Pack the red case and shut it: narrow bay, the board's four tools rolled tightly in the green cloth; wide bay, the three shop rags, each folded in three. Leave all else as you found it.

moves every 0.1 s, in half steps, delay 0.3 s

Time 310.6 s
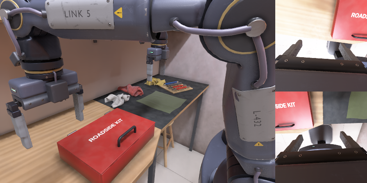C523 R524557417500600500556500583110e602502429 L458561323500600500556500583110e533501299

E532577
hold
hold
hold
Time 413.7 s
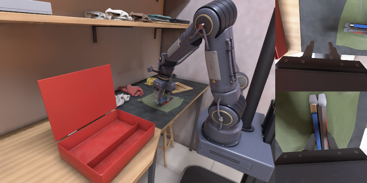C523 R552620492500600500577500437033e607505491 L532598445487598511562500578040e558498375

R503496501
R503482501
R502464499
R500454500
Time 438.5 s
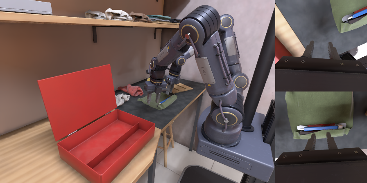C523 R556605489487599511565500576031e624498491 L526603448494598516594500535040e548504375

R503500501
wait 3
R503506501491502489500
R505516497482502481500
R506520494476500475500
R506518494478500474500
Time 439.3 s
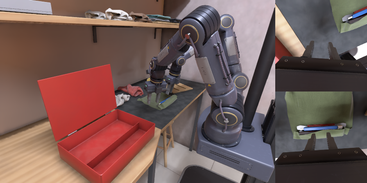C523 R557605489488599511565500576031e624498491 L526603448494599516594500535040e548504375

R507518496478502474500
R507518496478502474500
R507516496478500474500
R507516496480500477500
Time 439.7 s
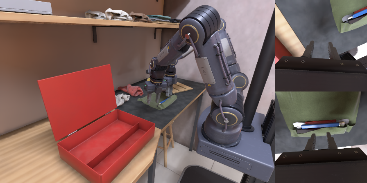C523 R557610488506600495565500576031e617503496 L526603448494599516594500535040e548504375

R505514497484502484500
R503512498491500489500
R503510498
R502510499
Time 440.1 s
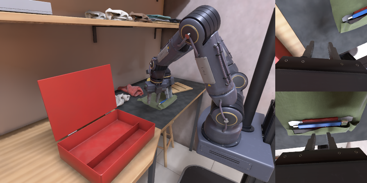C523 R558613487523595480566500575031e608509502 L526603448494599516594500535040e548504375

hold
hold
R503498501
hold
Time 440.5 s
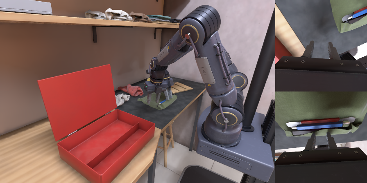C523 R559616487526594477566500575031e605512503 L526603448494599516594500535040e548504375

R502498499500500500496
hold
R502500499
hold
R503500501500500500496
hold
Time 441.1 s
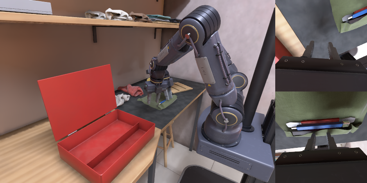C523 R559615487526594477566500575028e605512503 L526603448494599516594500535040e548504375

R502498499500500500496
hold
R502498499501500502496
hold
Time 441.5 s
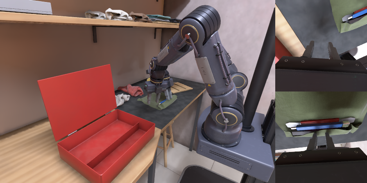C523 R559616487526594477566500575023e605512503 L526603448494599516594500535040e548504375

hold
hold
R502500499500500500496
hold
